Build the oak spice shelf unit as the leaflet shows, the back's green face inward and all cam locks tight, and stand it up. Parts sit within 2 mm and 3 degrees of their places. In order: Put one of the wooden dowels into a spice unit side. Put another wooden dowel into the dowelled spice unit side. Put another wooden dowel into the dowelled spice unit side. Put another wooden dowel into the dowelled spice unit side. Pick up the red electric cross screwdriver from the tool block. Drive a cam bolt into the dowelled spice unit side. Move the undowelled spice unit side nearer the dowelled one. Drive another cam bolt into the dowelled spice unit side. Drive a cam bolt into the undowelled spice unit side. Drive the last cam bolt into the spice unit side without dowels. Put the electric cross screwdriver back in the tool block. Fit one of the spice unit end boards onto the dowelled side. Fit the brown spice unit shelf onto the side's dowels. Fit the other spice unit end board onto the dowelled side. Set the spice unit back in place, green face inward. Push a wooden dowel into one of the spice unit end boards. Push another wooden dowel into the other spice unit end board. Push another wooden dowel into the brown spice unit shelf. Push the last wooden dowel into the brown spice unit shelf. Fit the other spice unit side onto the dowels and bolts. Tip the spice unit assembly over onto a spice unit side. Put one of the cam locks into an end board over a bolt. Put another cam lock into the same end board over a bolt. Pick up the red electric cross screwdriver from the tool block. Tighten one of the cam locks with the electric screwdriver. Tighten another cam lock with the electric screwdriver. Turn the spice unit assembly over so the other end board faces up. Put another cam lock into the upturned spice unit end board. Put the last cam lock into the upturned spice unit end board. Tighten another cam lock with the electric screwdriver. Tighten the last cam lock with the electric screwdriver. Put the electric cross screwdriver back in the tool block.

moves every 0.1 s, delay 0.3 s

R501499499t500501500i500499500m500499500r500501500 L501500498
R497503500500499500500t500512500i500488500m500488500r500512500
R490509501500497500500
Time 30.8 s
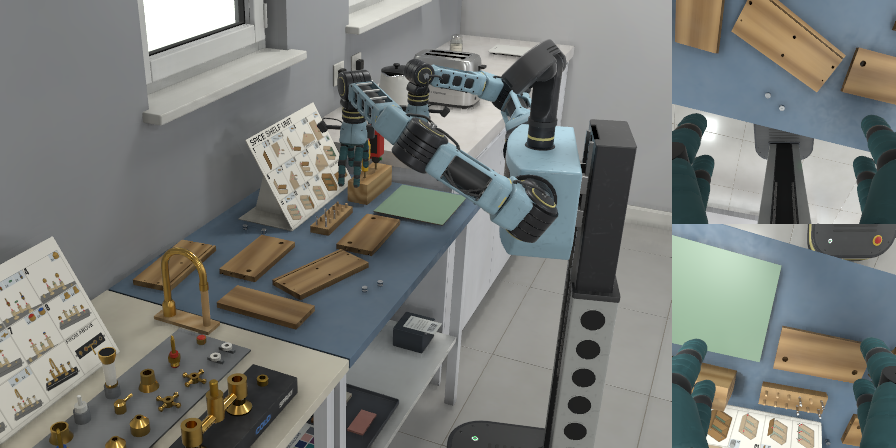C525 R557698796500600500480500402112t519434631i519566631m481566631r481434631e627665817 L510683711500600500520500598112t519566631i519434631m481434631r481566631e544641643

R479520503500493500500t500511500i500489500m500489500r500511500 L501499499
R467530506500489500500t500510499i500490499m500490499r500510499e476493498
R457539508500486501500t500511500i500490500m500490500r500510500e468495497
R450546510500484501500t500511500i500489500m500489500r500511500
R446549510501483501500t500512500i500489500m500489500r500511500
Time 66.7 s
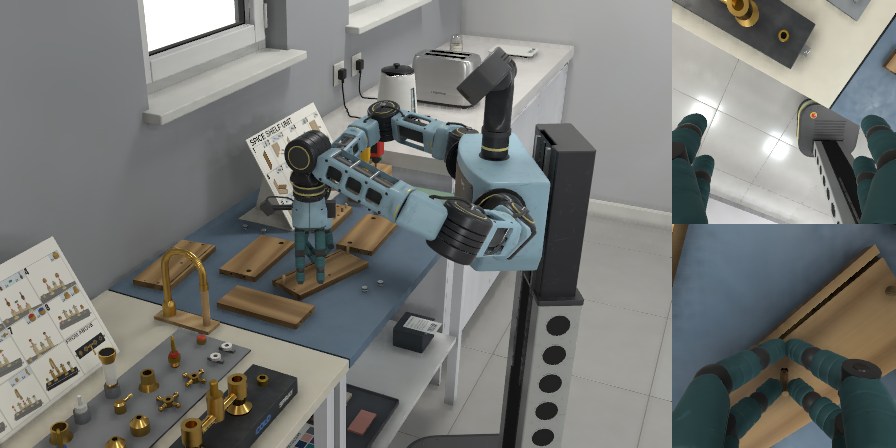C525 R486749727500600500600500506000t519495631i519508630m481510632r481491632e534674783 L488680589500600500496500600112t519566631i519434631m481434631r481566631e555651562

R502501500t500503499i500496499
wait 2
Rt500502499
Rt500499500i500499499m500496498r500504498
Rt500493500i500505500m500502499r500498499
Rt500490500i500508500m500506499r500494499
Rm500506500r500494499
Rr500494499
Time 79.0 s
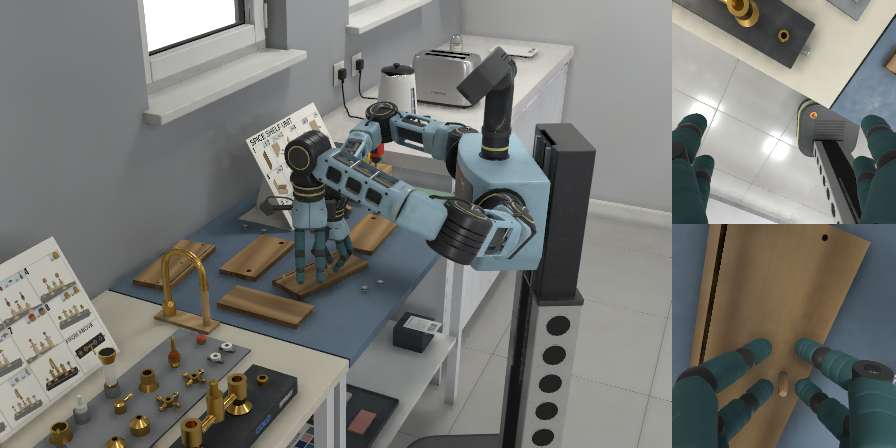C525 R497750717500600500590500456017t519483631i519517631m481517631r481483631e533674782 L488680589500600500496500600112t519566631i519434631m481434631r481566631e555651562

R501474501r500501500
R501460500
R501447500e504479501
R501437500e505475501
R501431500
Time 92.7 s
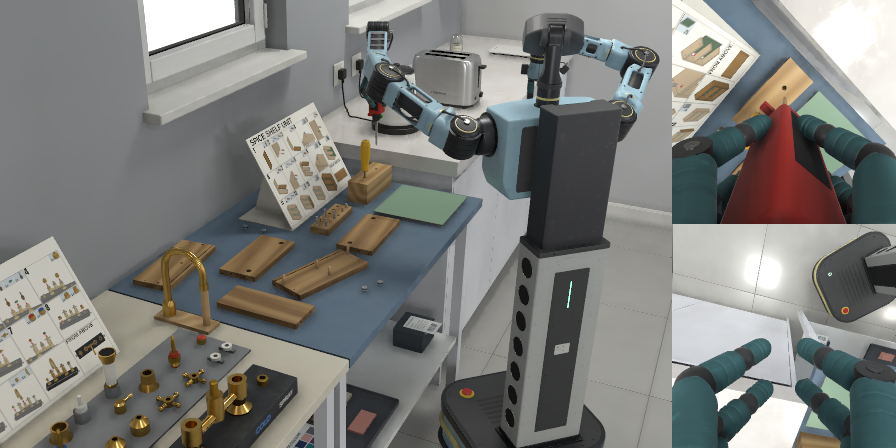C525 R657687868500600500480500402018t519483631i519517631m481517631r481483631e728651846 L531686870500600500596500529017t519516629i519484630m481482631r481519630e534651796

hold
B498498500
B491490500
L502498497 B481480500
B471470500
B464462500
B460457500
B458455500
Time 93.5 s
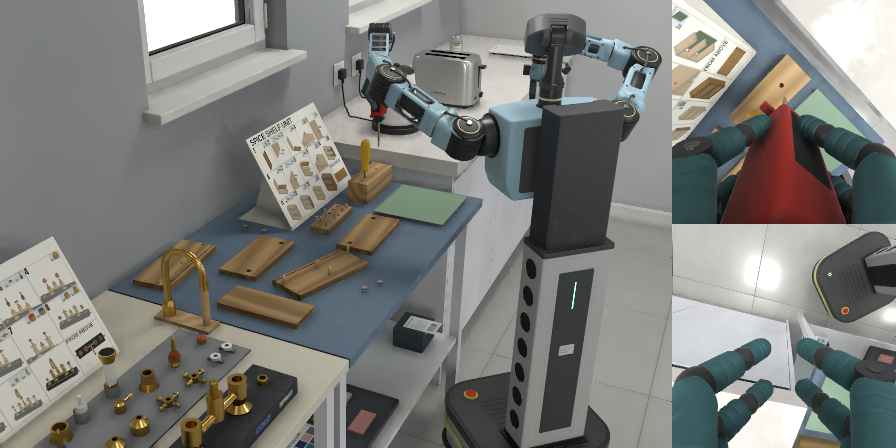C525 R660687867501600499480500402018t519483631i519517631m481517631r481483631e733651843 L534687868501600499596499529017t519516629i519484630m481482631r481519630e538650793

B459457500
B463461500
B470468500
B478477500
B488487500
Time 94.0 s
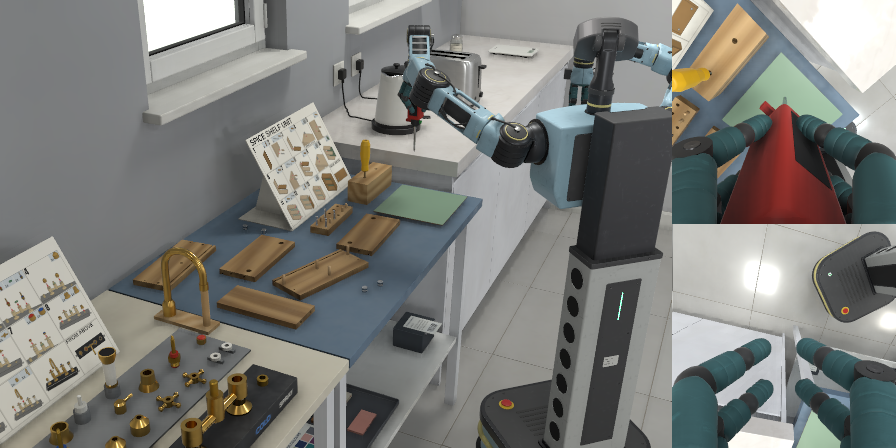C525 R690687852500600500480500402018t519483631i519517631m481517631r481483631e760651830 L564686854500600500596500529017t519516629i519484630m481482631r481519630e565651780

B497496501
B501502505
B503504512
B504506518
B505507524
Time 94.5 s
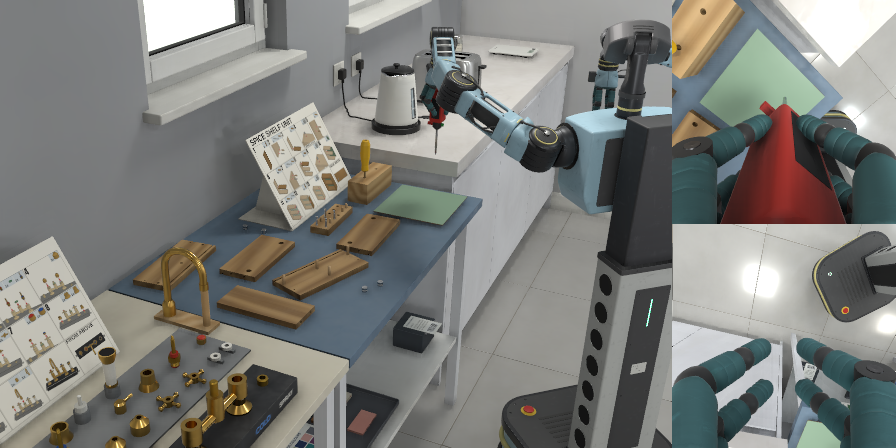C525 R703687846500600500480500402018t519483631i519517631m481517631r481483631e772651824 L577686847500600500596500529017t519516629i519484630m481482631r481519630e579651774

B506509529
B507511535
Lt499476488i501539474m501541473r501459474 B509513541
B510515547
B510516552
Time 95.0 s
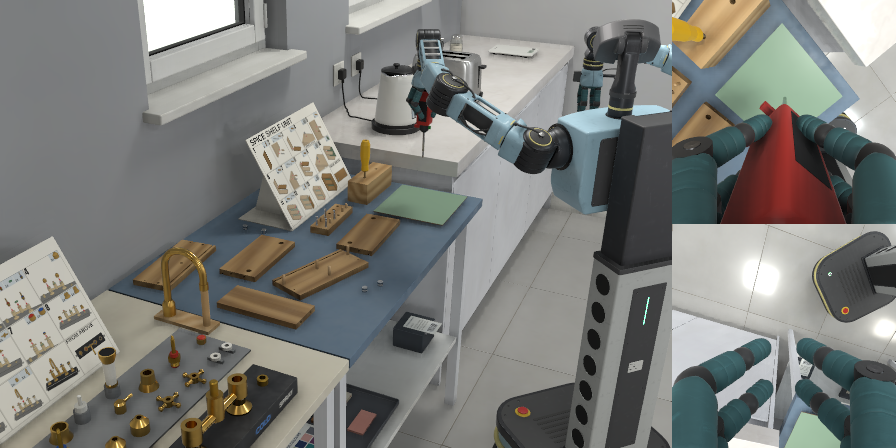C525 R691687848500600500487500401018t519483631i519517631m481517631r481483631e762651830 L565686840500600500593500536017t519516629i519484630m481482631r481519630e572651766

B511518556
B512519561
B513521565
B514522569
B514523573
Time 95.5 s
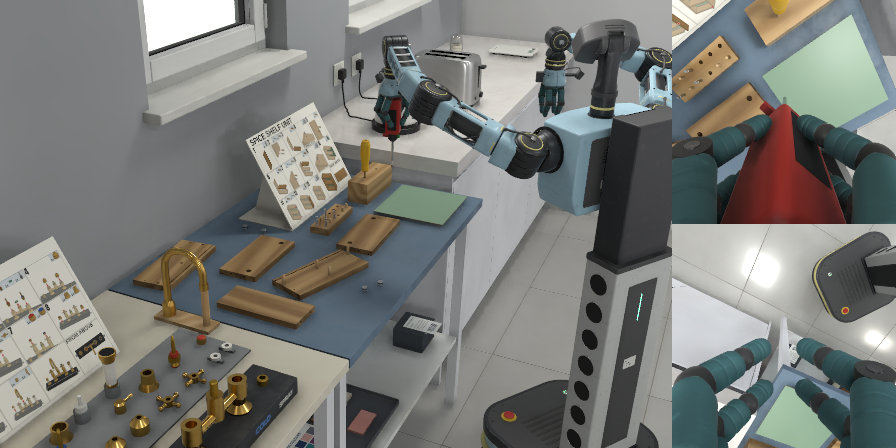C525 R661687849500600500505500400018t519483631i519517631m481517631r481483631e735651844 L538686819500600500586500552017t519516629i519484630m481482631r481519630e559651747

B515524577
Li501539474m501541473r501459474 B515525579
Li501539474m501541473r501459474 B516526581
Li501539474m501541473r501459474 B516527583
Li501539474m501541473r501459474 B516528585
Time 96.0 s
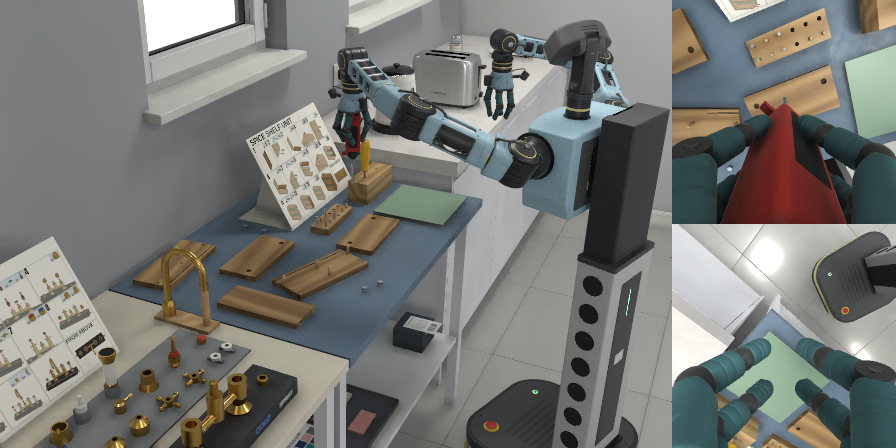C525 R618687840500600500531499405018t519483631i519517631m481517631r481483631e691651855 L508686779500600500569500572017t519516629i519484630m481482631r481519630e546651715

Li501539474m501541473r501459474 B516528587
Li501539473m501541472r501459473 B517528588
Li501539473m501541472r501459473 B517528587
Li501539473m501541472r501459473 B516528587
Li501539473m501541472r501459473 B516528587
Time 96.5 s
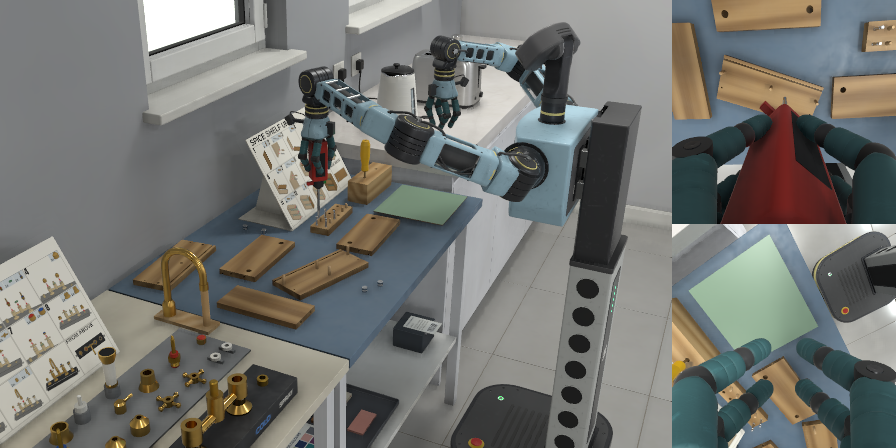C525 R573687816500600500559500419018t519483631i519517631m481517631r481483631e637651852 L486686724500600500544500590017t519516629i519484630m481482631r481519630e543651675

Li501539473m501541472r501459473 B517527586
Li501539473m501541472r501459473 B516527584
Li501539473m501541472r501459473 B516526582
Li501539473m501541472r501459473 B515526580
Li501539473m501541472r501459473 B515525578
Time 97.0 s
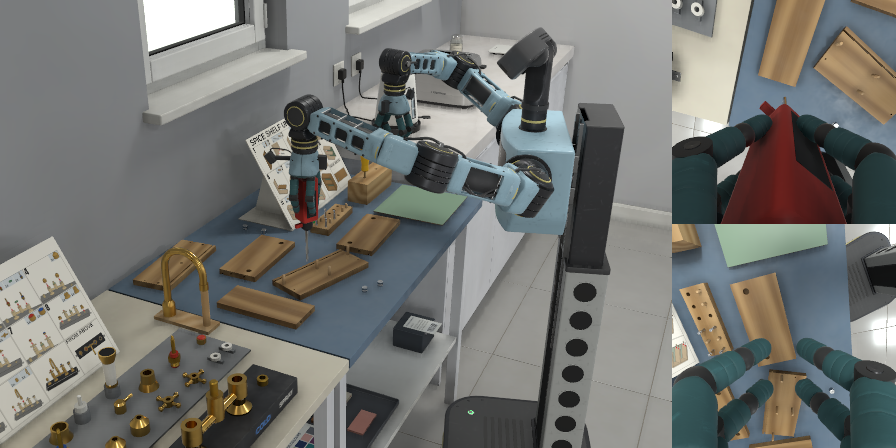C525 R536687777500600500581500442018t519483631i519517631m481517631r481483631e586651832 L483686662500600500513500599017t519516629i519484630m481482631r481519630e552651634

Li501539473m501541472r501459473 B514524575
Li501539473m501541472r501459473 B514522571
Li501539473m501541472r501459473 B513521567
Li501539473m501541472r501459473 B513520563
Li501539473m501541472r501459473 B512518558
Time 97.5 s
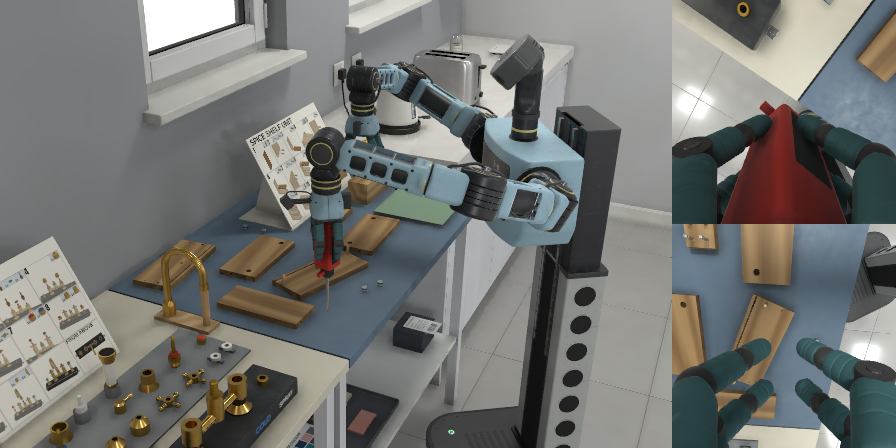C525 R515687732500600500595500468018t519483631i519517631m481517631r481483631e546651800 L497686607500600500484500599017t519516629i519484630m481482631r481519630e572651601

Li501539473m501541472r502459473 B511517554
Li502539473m501541472r502459473 B510515549
Li502539473m502541472r502459473 B509514544
Li502539473m502541472r502459473 B507512538
Li502539473m502541472r502459473 B506510532
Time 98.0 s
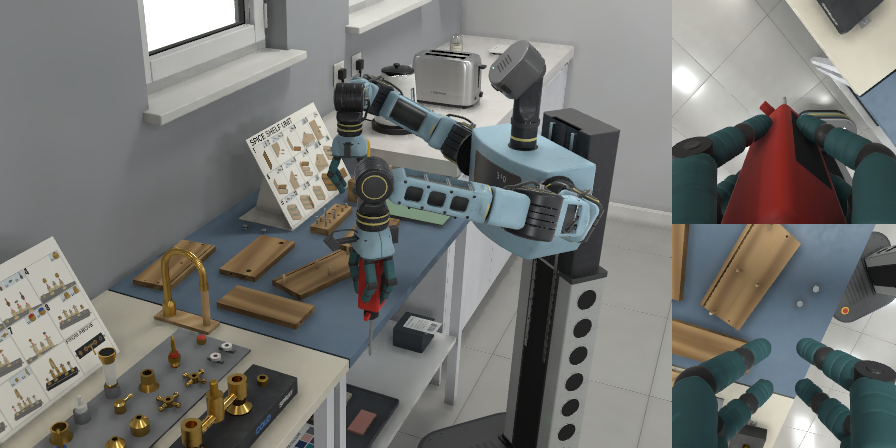C525 R507687695500600500600500490018t519483631i519517631m481517631r481483631e523651768 L519686570500600500462500592017t519516629i519484630m481482631r481519630e593651580

Li502539473m502541472r502459473 B505508526
Li502539473m502541472r502459473 B505506520
Li502539473m502541472r502459473 B503504515
Li502539473m502541472r502459473 B502503509
Li502539473m502541472r502459473 B502499503
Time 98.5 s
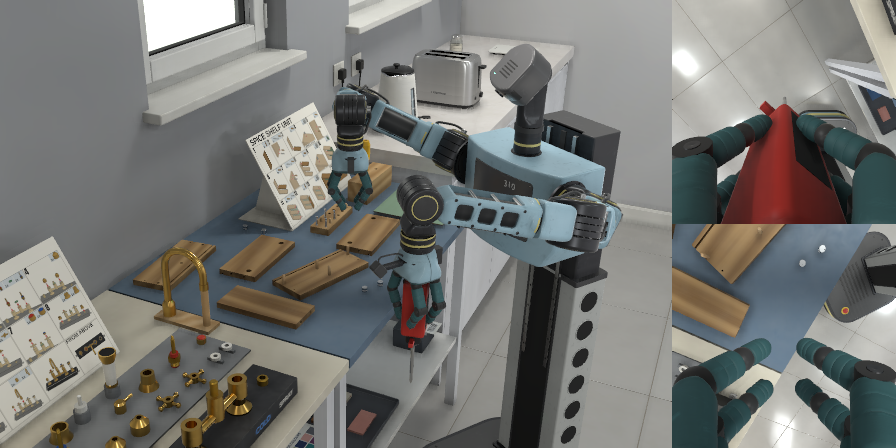C525 R508687673500600500600500504018t519483631i519517631m481517631r481483631e513651747 L536686550500600500450500586017t519516629i519484630m481482631r481519630e608651570

Li502539473m502541472r502459473 B506491500
Li502539473m502541472r502459473 B513479499
Li502539473m502541472r502459473 B521468499
Li502539473m502541472r502459473 B527458500
Li502539473m502541472r502459473 B531452500
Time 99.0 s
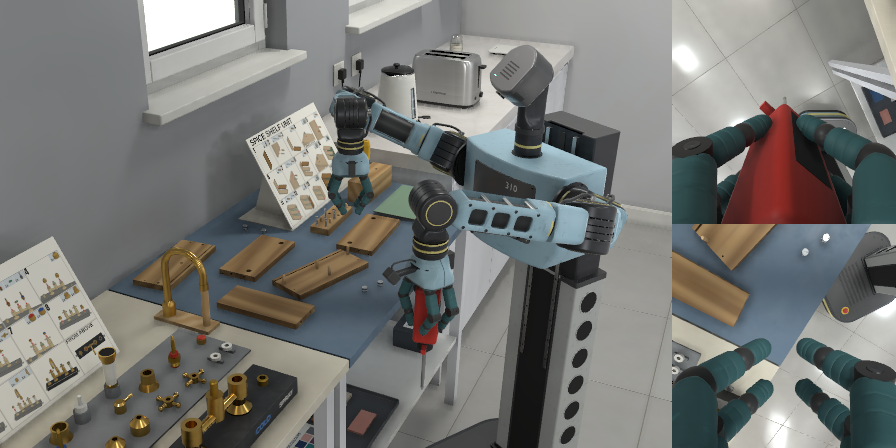C525 R507686668500600500600500507018t519483631i519517631m481517631r481483631e509651743 L539686546500600500447500585017t519516629i519484630m481482631r481519630e609651569

Li502539473m502541472r502459473 B533449500
Li502539473m502541472r502459473 B533450500
Li502539473m502541472r502459473 B530454500
Li502539474m502541472r502459474 B525461500
Li502539474m502541472r502459474 B518470500
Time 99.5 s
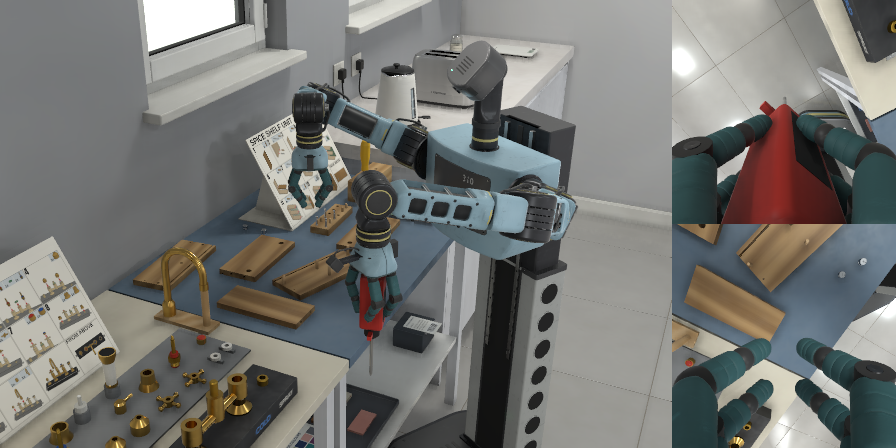C525 R482687680501600500600499507018t519483631i519517631m481517631r481483631e486651754 L513686558501600500447500585017t519516629i519484630m481482631r481519630e585651580

Li502539473m502541472r502459473 B511482500
Li502539473m502541472r502459473
Li502539474m502541472r502459474
Li502539474m502541472r502459474
Li502539474m502541472r502459474
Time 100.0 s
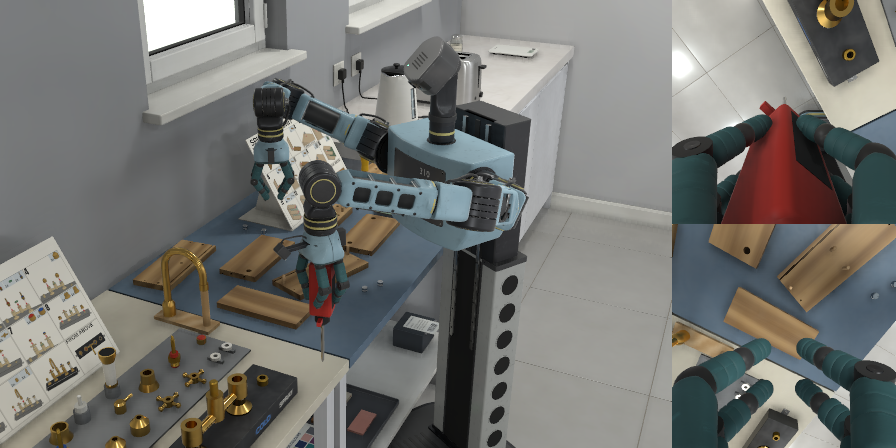C525 R461687690501600500600499507018t519483631i519517631m481517631r481483631e466651764 L493686568501600500447501585017t519516629i519484630m481482631r481519630e566651589

Li502539474m502541472r502459474
Li502539473m502541471r502459473
Li502539473m502541471r502459473
Li502539473m502541472r502459473
Li502539473m502541472r502459473
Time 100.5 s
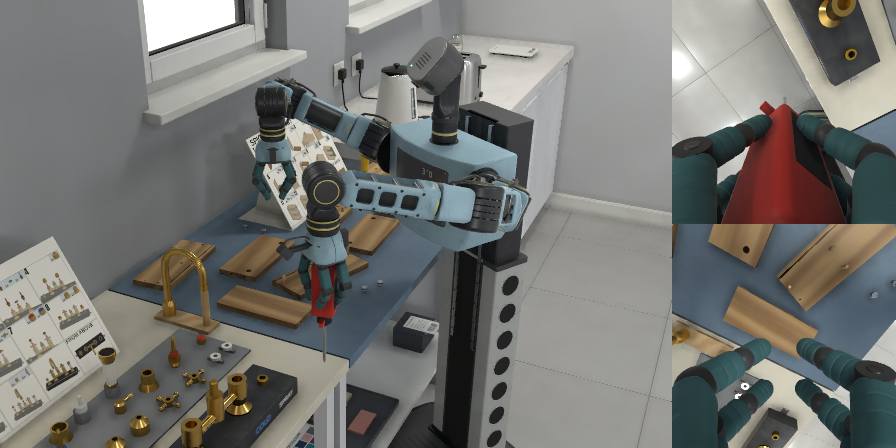C525 R463687689500600500600500507018t519483631i519517631m481517631r481483631e466651763 L494686567500600500447500585017t519516629i519484630m481482631r481519630e565651589

Li502539473m502541472r502459473
Li502539473m502541472r502459473
Li502539473m502541472r502459473
Rt500497500i500503500m500504500r500496500 Li502539473m502541472r502459473
R497503504500501500500t500485500i500515500m500515500r500484500 Li502539473m502541472r502459473
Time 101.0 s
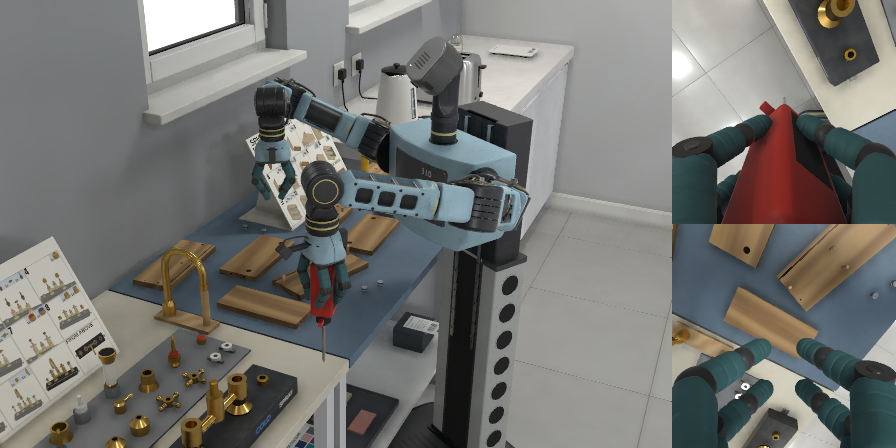C525 R463687689500600500600500507018t519483631i519517631m481517631r481483631e466651763 L494686567500600500447500585017t519516629i519484630m481482631r481519630e565651589

R491507509500502500500t500473500i500527500m500527500r500473500 Lt498477489i502539474m502541472r502459473
R480514516500504500500t500465500i500535500m500535500r500465500 Li502539474m502541472r502459473
R470520523500505500500t500465500i500537500m500537500r500463500 Li502539474m502541472r502459473
R462527529500507500500t500477499i500527499m500527499 Li502539474m502541472r502459474
R456531533500508501500t500488499 Li502539474m502541472r502459474
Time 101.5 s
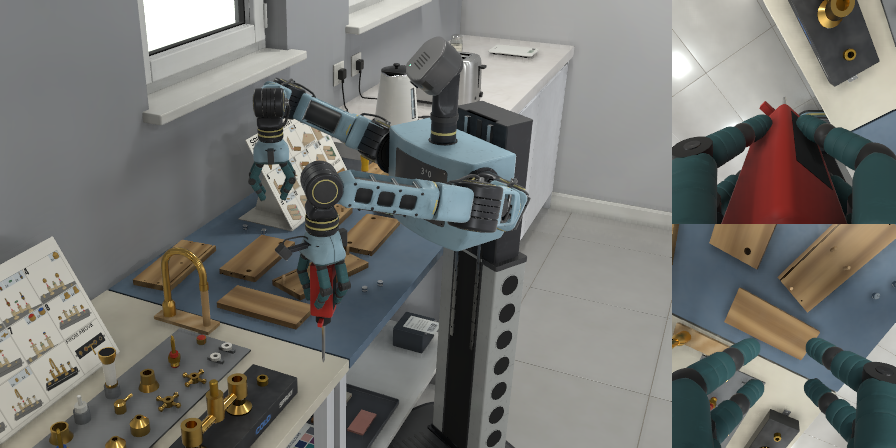C525 R461688690500600500600500506043t519470632i519529632m481529632r481471631e466652764 L494686567500600500447500585017t519516629i519484630m481482631r481519630e565651589

R453534535500508501500t500496499 Li502539474m502541472r502459474
R452534536500509501500 Li502539474m502541472r502459474
R452535537500509501500 Li502539474m502541472r502459474
R452534537500509501500 Li502539474m502541472r502459474
R451534537500509501500e502511508 Li502539474m502541472r502459474
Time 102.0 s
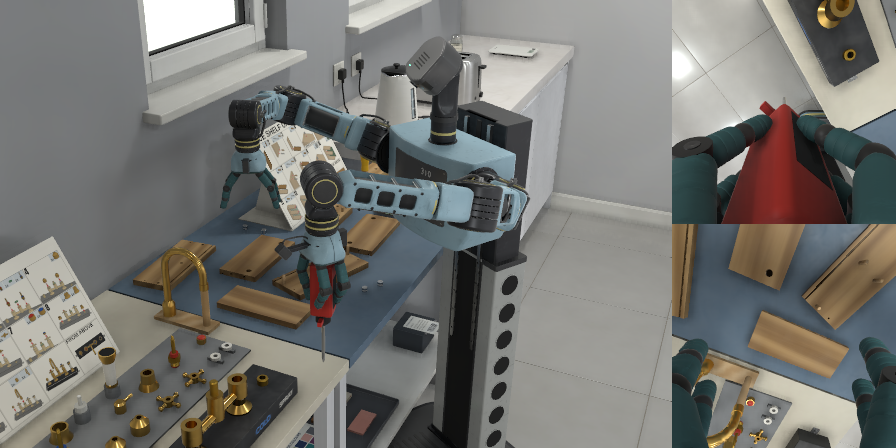C525 R445699701501600500600499496112t519434631i519565631m481565631r481435631e466660773 L494686567500600500447500585017t519517630i519484630m481482631r481519630e565651589

R451534536501509502500 Li502539474m502541472r502459474
R451534536501509502500 Li502539474m502541472r502459474
R452534536501508502500 Li502539474m502541472r502459474
R452534536500508501500 Li502539474m502541472r502459474
R452534536500509502500 Li502539474m502541472r502459474
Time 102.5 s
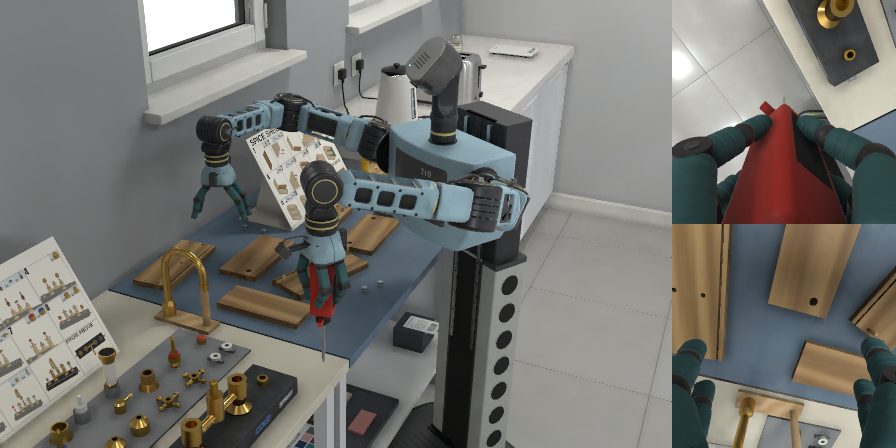C525 R424714716501600499599498483112t519434631i519566631m481566631r481434631e468666779 L494686567500600500447500585017t519517630i519484630m481482631r481519630e565651589

R454532534500509502500 Li502539474m502541472r502459474
R457531532500508502500 Li502539474m502541472r502459474
R466529525500506502500 Li502539474m502541472r502459474
R476529517500504502500 Li502539474m502541472r502459474
R487527509 Li502539474m502541472r502459474
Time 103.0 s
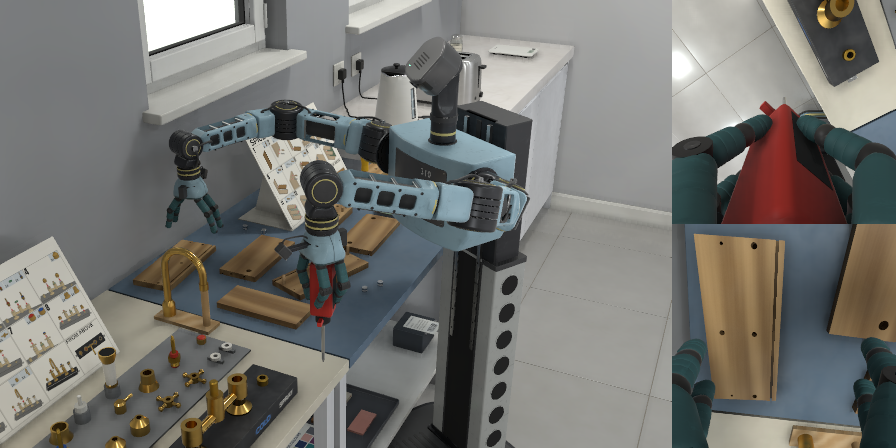C525 R403729731501600500596498471112t519434631i519566631m481566631r481434631e465671775 L494686567500600500447500585017t519517630i519484630m481482631r481519630e565651589

R495524504 Li502539474m502541472r502459474
R500516501 Li502539474m502541472r502459474
R501508500 Li502539474m502541472r502459474
Li502539474m502541472r502459474
Li502539474m502541472r502459474
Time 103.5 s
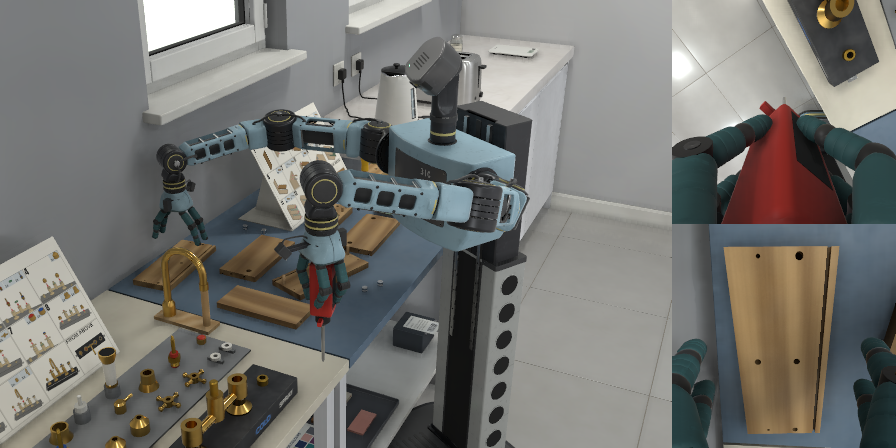C525 R392741738501600499594499465112t519434631i519566631m481566631r481434631e462676769 L494686567500600500447500585017t519517630i519484630m481482631r481519630e565651589

R502499500 Li502539474m502541472r502459474
Li502539474m502541472r502459474
Li502539474m502541472r502459474
R502501500 Li502539474m502541472r502459474
R501507500 Li502539474m502541472r502459474
R501515501 Li502539474m502541472r502459474
R501522501 Li502539474m502541472r502459474
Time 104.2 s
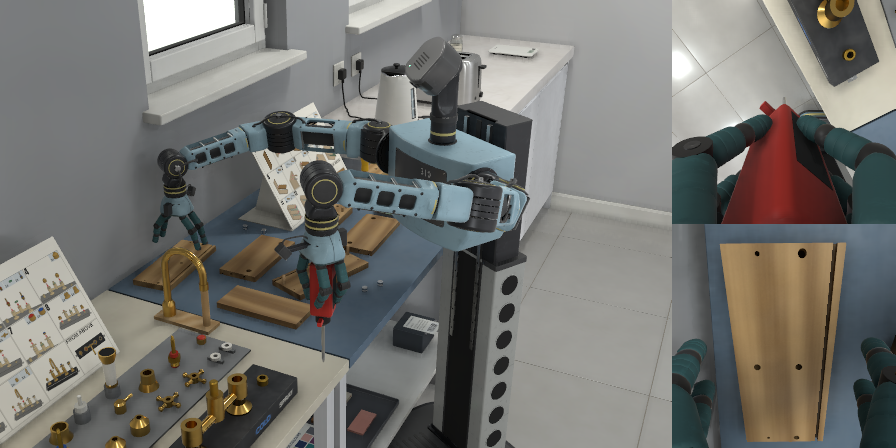C525 R392743738500600499594500465112t519434631i519566631m481566631r481434631e462677769 L494686567500600500447500585017t519517630i519484630m481482631r481519630e565651589

R501524501 Li502539474m502541472r502459474
R502523501 Li502539474m502541472r502459474
R502519501 Li502539474m502541472r502459474
R502515501 Li502539474m502541472r502459474
R502512500 Li502539474m502541472r502459474
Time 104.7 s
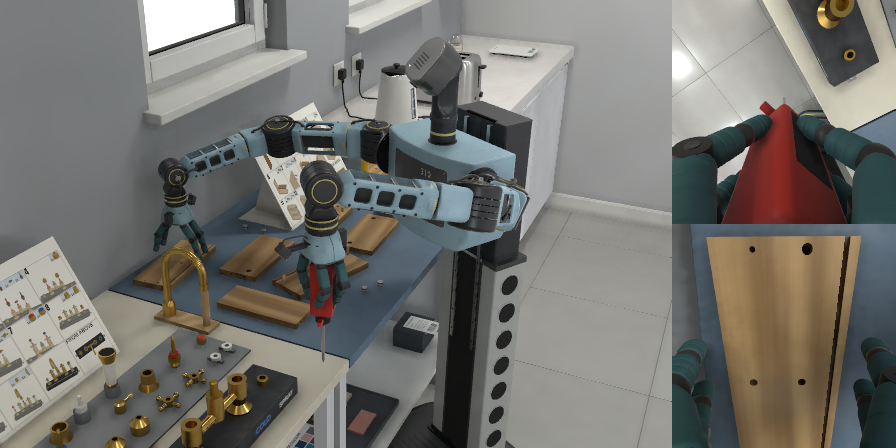C525 R392751738500600499594500465112t519434631i519566631m481566631r481434631e462679767 L494686567500600500447500585017t519517630i519484630m481482631r481519630e565651589

Li502539474m502541472r502459474
Li502539474m502541472r502459474
Li502539474m502541472r502459473
Li502539474m502541472r502459473
Li502539474m502541472r502459473
